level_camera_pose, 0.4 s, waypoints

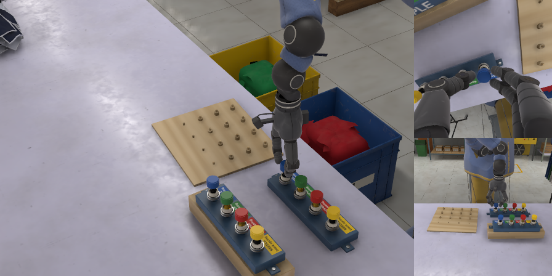R 150 1129 1308, 1 100 0, -12 0 99, 31, tips 0 -27 176, 15 26 178, -15 26 179. Base. Camera 2124, -3 62 78, 100 4 0
R538782577501600500488500599031t500500500i500500500m500500500 B500500500

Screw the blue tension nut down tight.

R538782577501600500421501562031
